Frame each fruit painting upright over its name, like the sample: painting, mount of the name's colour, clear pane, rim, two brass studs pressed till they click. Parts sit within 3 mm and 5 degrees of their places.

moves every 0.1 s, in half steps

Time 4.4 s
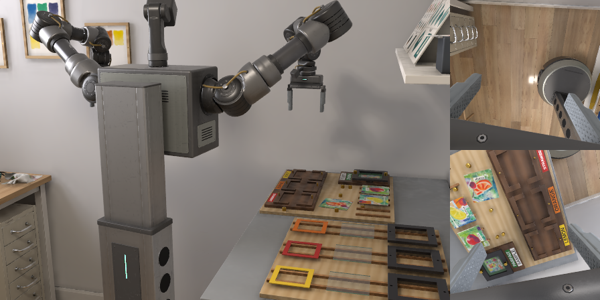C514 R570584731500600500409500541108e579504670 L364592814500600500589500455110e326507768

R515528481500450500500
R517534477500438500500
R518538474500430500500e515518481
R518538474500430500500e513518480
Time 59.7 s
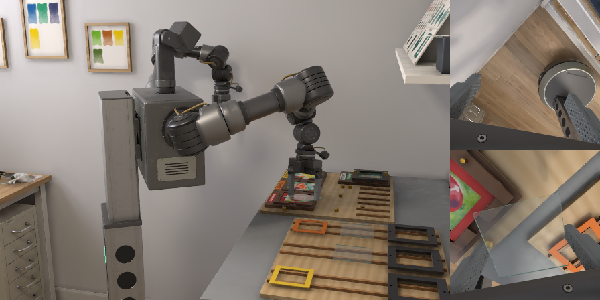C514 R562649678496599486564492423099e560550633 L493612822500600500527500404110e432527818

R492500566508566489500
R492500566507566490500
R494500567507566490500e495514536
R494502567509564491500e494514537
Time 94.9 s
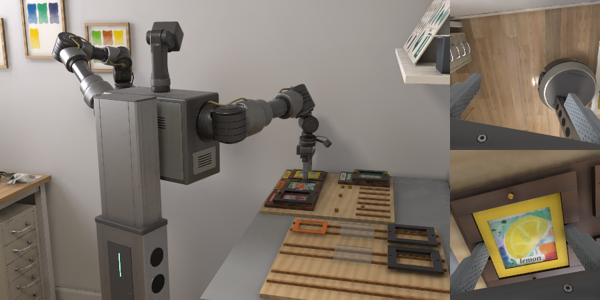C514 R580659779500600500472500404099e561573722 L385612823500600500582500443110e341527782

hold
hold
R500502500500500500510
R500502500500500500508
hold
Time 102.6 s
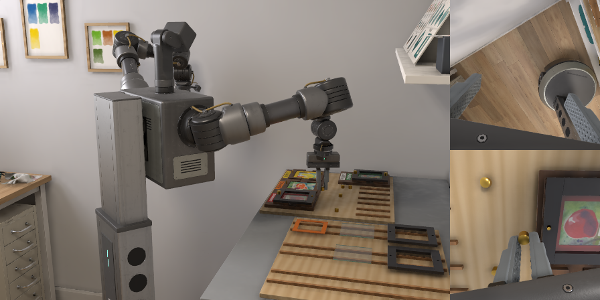C514 R579649701501600500400501503013e577559644 L450612831500600500552500415110e393527811

R452514518499492502500
R477512508
R494506503
hold
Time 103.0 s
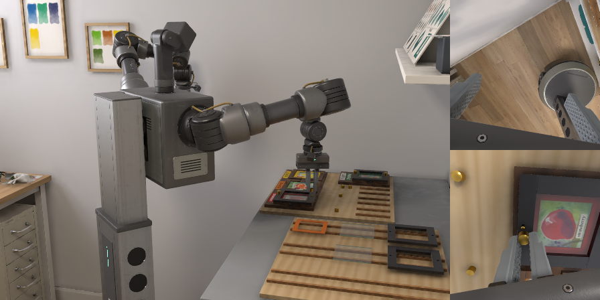C514 R573651704500600500400500499013e576560647 L450612831500600500552500415110e393527811

hold
R501506494
R501512489
R502512492
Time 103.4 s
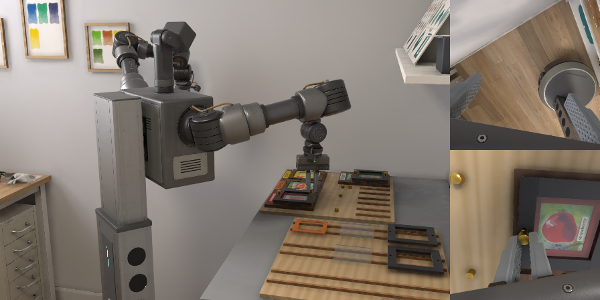C514 R573652703500600500400500499013e577561646 L450612831500600500552500415110e393527811

R502510496
R501508498
R500506500
R499506502
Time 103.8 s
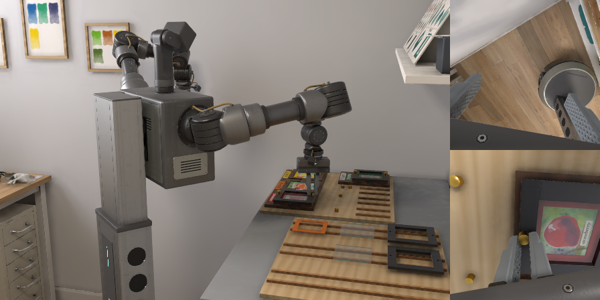C514 R573654702500600500400500499013e577562646 L450612831500600500552500415110e393527811

R500506500
hold
hold
hold
R501500498501500498510
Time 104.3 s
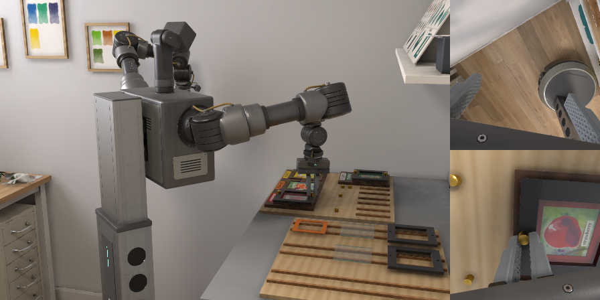C514 R573655702500600500400500499013e577563646 L450612831500600500552500415110e393527811

R501500498501500498508
hold
R500500500
R497492501
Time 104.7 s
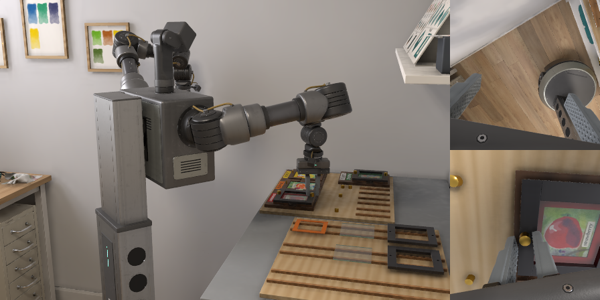C514 R573655702500600500400501499021e577563646 L450612831500600500552500415110e393527811

R497476501
R499474497
R500488491
R501500489
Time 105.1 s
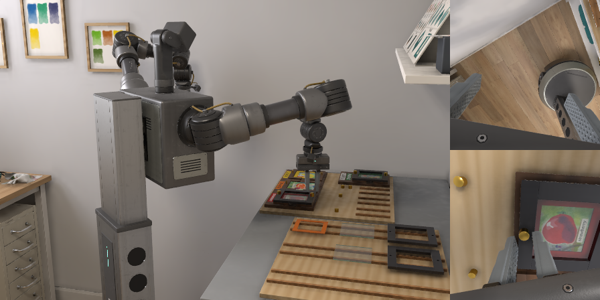C514 R573651702501600500400501499021e577560645 L450612831500600500552500415110e393527811

hold
hold
R500500500499500502479
hold
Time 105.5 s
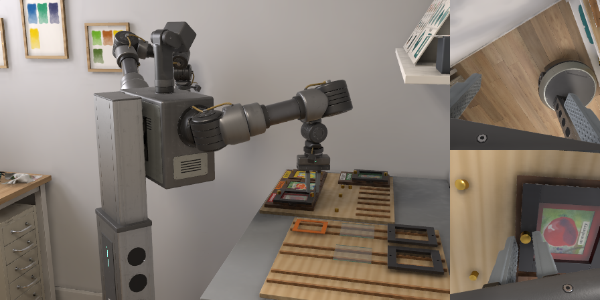C514 R573652701500600500400500499021e577561644 L450612831500600500552500415110e393527811

hold
R500500500
R500502500
R500508500
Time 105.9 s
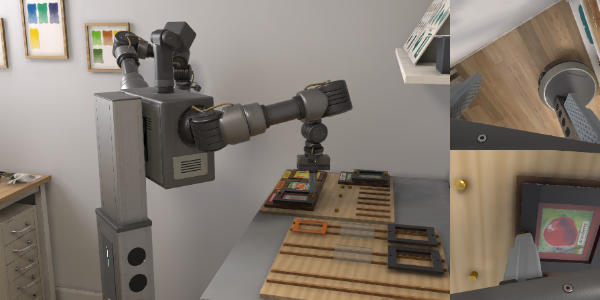C514 R573652701500600500400500499000e577561644 L450612831500600500552500415110e393527811

R500514500
R500516500
R500522500
R500528500
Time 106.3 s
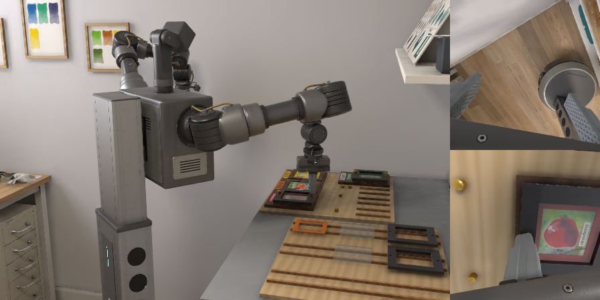C514 R573653701500600500400500499000e577562644 L449611831500600500552500415110e393527811

R500532500
hold
hold
hold
hold
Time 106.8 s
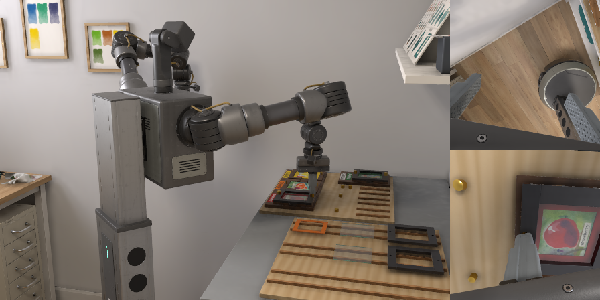C514 R573653701501600501400501499000e577562644 L449612831500600500552500415110e393527812

R500508500499496502500
R499488493499490502540e498482490
R493476458499472502540e502472458
R486474420500452500540e505470421
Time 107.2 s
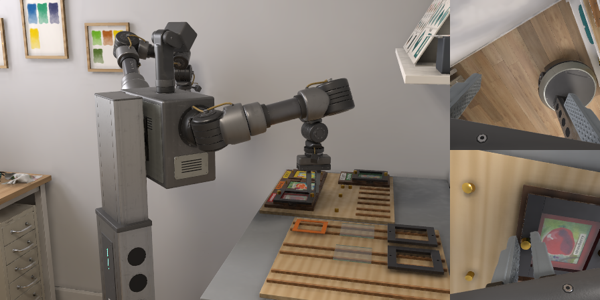C514 R572650695500600500401500484023e577559641 L450612832500600500553500415110e392527811

R480484397503440499540
R481496390500436500540
R484502394499436502540
R484502394499436502540
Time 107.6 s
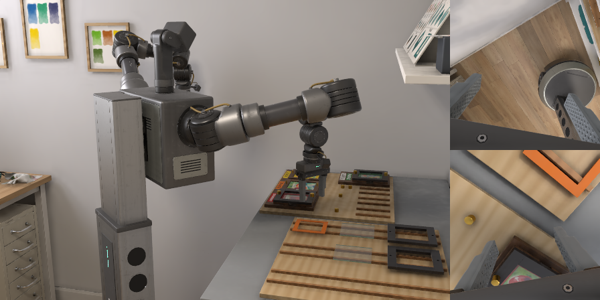C514 R568649672500600501419500441081e578557619 L450611831500600500552500415110e392527811

R482500393500436500536
R480500392498436499500e480504397
R482504393498436499500e474506396
R483512403500440500500
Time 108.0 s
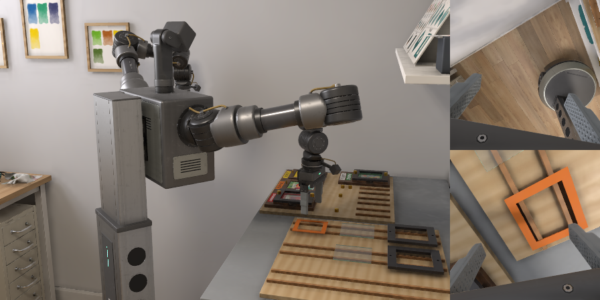C514 R565649652501600501450501413110e573558596 L450611831500600500552500415110e393527811

R489530431499454502500
R495540463497472501500
R499530486498486499500
hold
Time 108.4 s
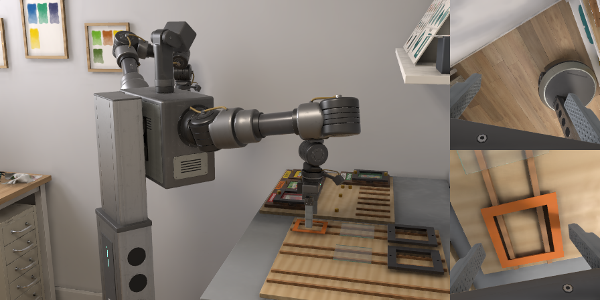C514 R563656642500600500473500404110e571564586 L450612831500600500552500415110e392527811

hold
hold
R498512499
R497524501500502500500
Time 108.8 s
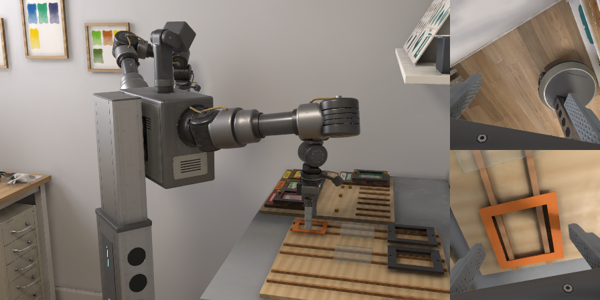C514 R563657642500600500473500404110e571565587 L450611831500600500552500415110e393527811

R499524502
R499518502
R500512500
hold
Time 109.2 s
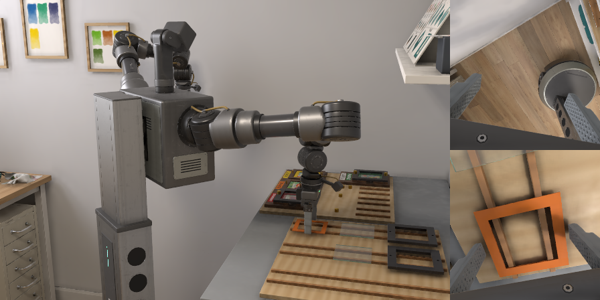C514 R563661642500600500472500404110e572567588 L450612831500600500552500415110e393527811

hold
R500500500500500500486
hold
hold
hold
